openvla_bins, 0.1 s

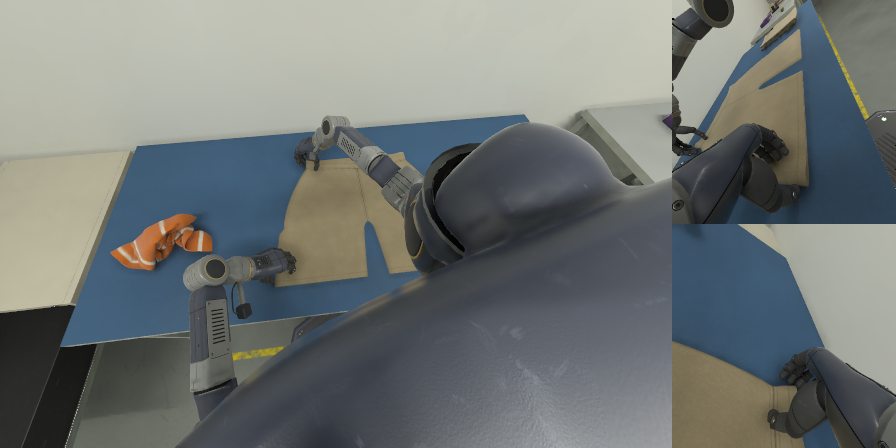R -107 -227 873, 1 45 89, -88 -42 22, 46, tips 15 16 124, 21 76 125, 4 77 125, -12 78 122, -28 80 109. L -165 154 679, 1 45 90, -85 48 -23, 44, tips 15 -17 124, 21 -76 125, 4 -76 125, -12 -78 122, -27 -79 109. Base. Head -37 63. Camera 902, 0 -45 -89

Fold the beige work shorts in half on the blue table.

128 128 128 128 128 128 116 128 130 128 128 127 128 129 127 128 128 127 128 128 127 128 128 128 128 128 128 128 121 128 128 128 128 128 128 128 128 128 128 130 128 128 129 128 128 128 128 128 128
